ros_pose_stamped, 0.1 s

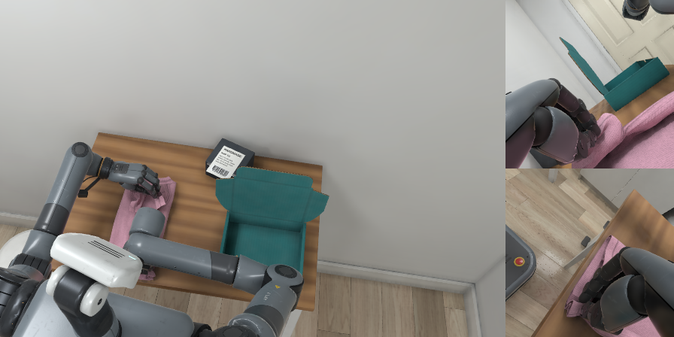R 362 82 29, 6 -40 -91, -11 91 -41, 0, tips 16 43 122, 24 56 125, 6 56 124, -13 50 121. L 572 148 68, 7 -60 -80, -11 79 -60, 0, tips 16 -49 119, 24 -54 124, 6 -55 124, -13 -51 121. Base. Camera -161 -246 1323, 59 8 -81, 24 -97 8
right_pose: {position: {x: 0.3615, y: 0.0820, z: 0.0295}, orientation: {x: -0.061, y: 0.976, z: -0.207, w: 0.016}}
right_gripper: {position: 0.0000}
right_thumb: {thumb_x: 0.0160, thumb_y: 0.0434, thumb_z: 0.1217}
right_index: {index_x: 0.0243, index_y: 0.0557, index_z: 0.1247}
right_middle: {middle_x: 0.0056, middle_y: 0.0564, middle_z: 0.1244}
right_ring: {ring_x: -0.0128, ring_y: 0.0500, ring_z: 0.1208}
left_pose: {position: {x: 0.5715, y: 0.1478, z: 0.0678}, orientation: {x: -0.064, y: 0.946, z: -0.317, w: 0.016}}
left_gripper: {position: 0.0000}
left_thumb: {thumb_x: 0.0158, thumb_y: -0.0493, thumb_z: 0.1189}
left_index: {index_x: 0.0242, index_y: -0.0545, index_z: 0.1237}
left_middle: {middle_x: 0.0056, middle_y: -0.0547, middle_z: 0.1235}
left_ring: {ring_x: -0.0129, ring_y: -0.0513, ring_z: 0.1211}
base: {forward: 0.0000, left: 0.0000, turn_left: 0.000}

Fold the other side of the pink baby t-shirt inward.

right_pose: {position: {x: 0.3612, y: 0.0835, z: 0.0274}, orientation: {x: -0.062, y: 0.973, z: -0.221, w: 0.017}}
right_thumb: {thumb_x: 0.0203, thumb_y: 0.0656, thumb_z: 0.1111}
right_index: {index_x: 0.0233, index_y: 0.0391, index_z: 0.1176}
right_middle: {middle_x: 0.0056, middle_y: 0.0491, middle_z: 0.1209}
right_ring: {ring_x: -0.0130, ring_y: 0.0503, ring_z: 0.1208}
left_pose: {position: {x: 0.5706, y: 0.1567, z: 0.0594}, orientation: {x: -0.063, y: 0.937, z: -0.344, w: 0.019}}
left_thumb: {thumb_x: 0.0197, thumb_y: -0.0628, thumb_z: 0.1122}
left_index: {index_x: 0.0232, index_y: -0.0405, index_z: 0.1177}
left_middle: {middle_x: 0.0056, middle_y: -0.0492, middle_z: 0.1209}
left_ring: {ring_x: -0.0131, ring_y: -0.0519, ring_z: 0.1211}
